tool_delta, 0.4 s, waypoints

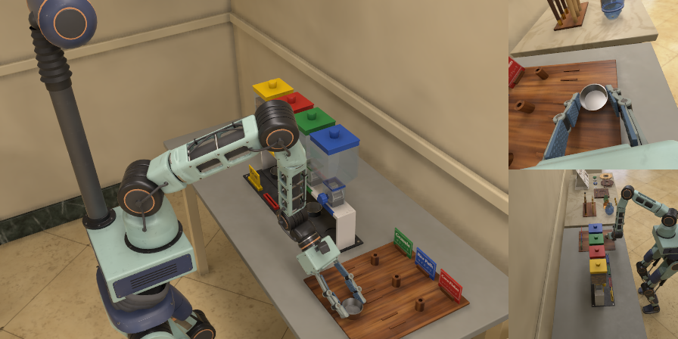R 169 1156 1023, 49 65 -58, -76 0 -65, 56. Base. Camera 1945, -4 57 82, 100 8 0

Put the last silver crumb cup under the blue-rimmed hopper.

R527520409511501491497 B500500500
